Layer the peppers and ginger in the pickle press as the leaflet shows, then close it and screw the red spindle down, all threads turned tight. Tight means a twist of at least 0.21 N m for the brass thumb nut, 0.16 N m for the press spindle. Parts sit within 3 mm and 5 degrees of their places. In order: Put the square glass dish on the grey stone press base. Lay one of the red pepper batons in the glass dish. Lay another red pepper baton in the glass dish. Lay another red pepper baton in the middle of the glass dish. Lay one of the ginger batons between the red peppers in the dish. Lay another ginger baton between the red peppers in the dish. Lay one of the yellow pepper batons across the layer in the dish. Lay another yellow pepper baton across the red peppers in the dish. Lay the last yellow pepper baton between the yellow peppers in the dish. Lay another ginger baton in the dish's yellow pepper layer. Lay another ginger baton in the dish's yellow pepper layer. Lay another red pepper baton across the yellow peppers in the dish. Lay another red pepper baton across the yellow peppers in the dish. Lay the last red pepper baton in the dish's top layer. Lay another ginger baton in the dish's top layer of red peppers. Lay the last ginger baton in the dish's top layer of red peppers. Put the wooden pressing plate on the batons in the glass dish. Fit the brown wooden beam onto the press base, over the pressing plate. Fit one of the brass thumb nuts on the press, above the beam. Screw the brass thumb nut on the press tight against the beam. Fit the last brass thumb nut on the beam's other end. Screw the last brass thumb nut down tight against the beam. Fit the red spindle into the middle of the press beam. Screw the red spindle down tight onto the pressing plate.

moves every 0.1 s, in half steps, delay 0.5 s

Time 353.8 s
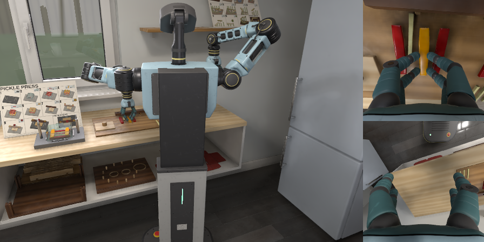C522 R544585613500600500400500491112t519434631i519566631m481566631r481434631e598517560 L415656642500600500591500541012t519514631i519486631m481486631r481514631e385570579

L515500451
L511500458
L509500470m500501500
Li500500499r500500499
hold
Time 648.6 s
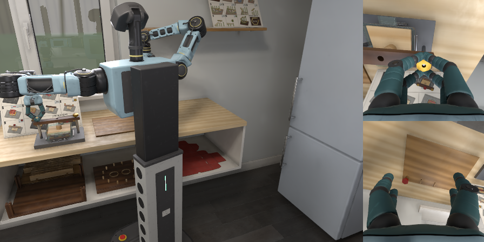C522 R448585640500600500420500440112t519434631i519566631m481566631r481434631e522516623 L309628570500600500403500476000t519504629i519495630m481496629r481507629e333565497

L502496499500656500500
L504496501500656500500
L504496501500658500500
L504496501502658499500
L504496501502658499500
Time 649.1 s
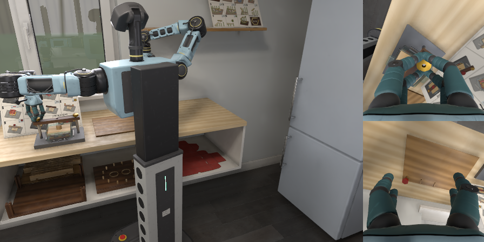C522 R448585639500600500420500440112t519434631i519566631m481566631r481434631e522516623 L309628569501600500429501570000t519504629i519495630m481496629r481507629e333564497

L504494501502658499500
L504494501500658500500e501498502
L504494501500656500500
L506494500500656500500
L506494500500656500500
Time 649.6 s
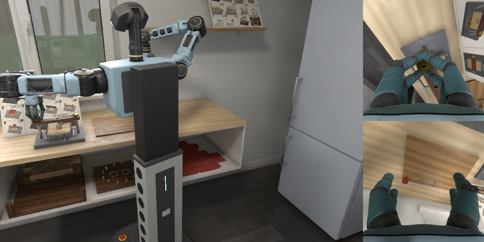C522 R448585639500600500420500440112t519434631i519566631m481566631r481434631e522516623 L308629569501600500523500597000t519503629i519495630m481496629r481507629e333565497

L506494498500658500500e502496499
L506494498500658500500
L506494498500658500500
L506494498500658500500
L506494498500650500500
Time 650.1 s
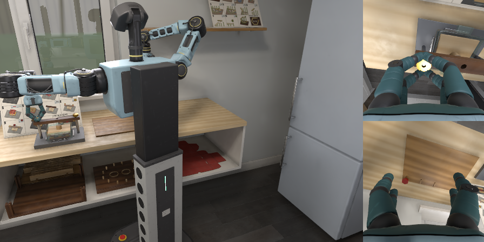C522 R448585640500600500420500440112t519434631i519566631m481566631r481434631e522516623 L308629570500600499595500532000t519503629i519495630m481496629r481507629e333565497

L506494498500612500500
hold
L506494498500530500500
hold
hold
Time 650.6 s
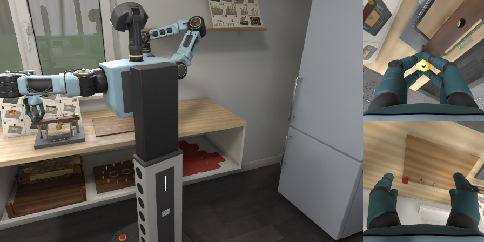C522 R448585640500600500420500440112t519434631i519566631m481566631r481434631e522516623 L308629570500600500576500435000t519503629i519495630m481496629r481507629e333565497

hold
hold
Lr500489495
Lt499498499i500507496m500506497r500494497
Lt499508501i500496500m500495500r500504500
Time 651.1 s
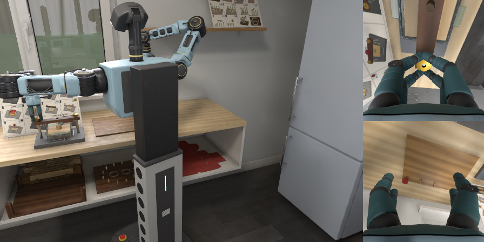C522 R448585640500600500420500440112t519434631i519566631m481566631r481434631e522516623 L308629570500600500546500411000t519503629i519495630m481496629r481507629e333565497

Lt499514502i500488501m500487502r500511502
Lt499515501i500487501m500486501r500512502
Lt499512501i500487501m500487501r500511502
Lt500504500i500493501m500490501r500505501
Li500498500m500497500r500501500
L500500500500496500500i500501500m500501500
L501500497500484500500t500499500
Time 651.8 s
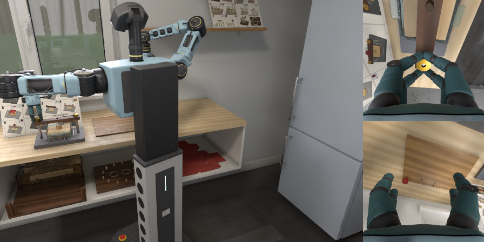C522 R448585639500600500420500440112t519434631i519566631m481566631r481434631e522516623 L309628570500600500545500411007t519512631i519489630m481489630r481512630e333565497

L501502497500464500500
L502502499500428500500e500494506
L502500499500394500500m500501500
L502498499500368500500
L502498499500354500500
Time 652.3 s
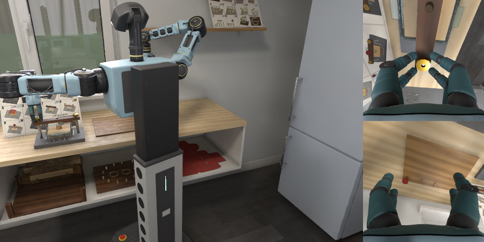C522 R448585640500600500420500440112t519434631i519566631m481566631r481434631e522516623 L309628570500600500546500411022t519519631i519481631m481480631r481519631e333565497

L502498499500350500500
L502498499500348500500
L502498499501346502500
L504498499501346502500e501496502
L504498499500346500500
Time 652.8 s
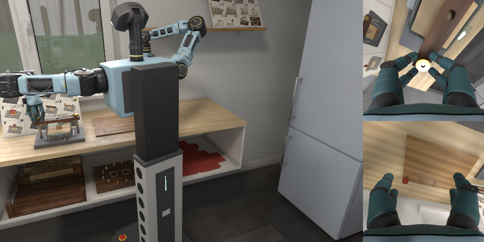C522 R448585640500600500420500440112t519434631i519566631m481566631r481434631e522516623 L309628570500600500586500449021t518519631i519482631m481481631r481519631e333565497

L504498499500348500500
L502500499500348500500
L502500499500346500500
L502498499500346500500
L501498497500346500500
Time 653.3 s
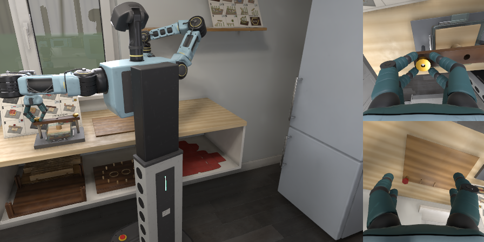C522 R448585640500600500420500440112t519434631i519566631m481566631r481434631e522516623 L309628570500600500594500535021t518519631i519482631m481482631r481519631e333565497

Re498502501 L501498497500348500500e501494502
L502498499500348500500
L502498499500348500500
L504498499498346501500
L504498499498346501500
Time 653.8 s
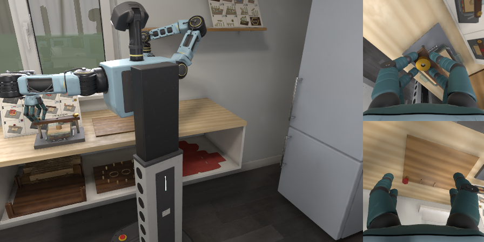C522 R448585640500600500420500440112t519434631i519566631m481566631r481434631e522516624 L309628570501600500511500599021t518519631i519482631m481482631r481519631e333565497

L504498499500346500500
L502498499500346500500
L502498499500346500500
Re497500499 L502500499500348500500e499494504
L502500499500348500500
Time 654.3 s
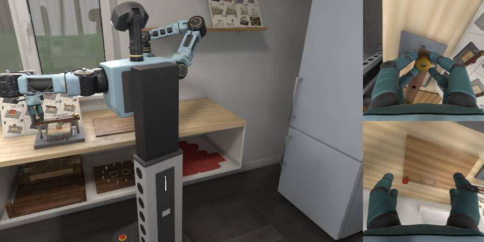C522 R448585640500600500420500440112t519434631i519566631m481566631r481434631e522516623 L309628570500600501429500571021t518519631i519482631m481482631r481519631e333564497

L502498499500348500500
L502498499500346500500
L502498499500346500500
L502498499500354500500
L502498499500392500500
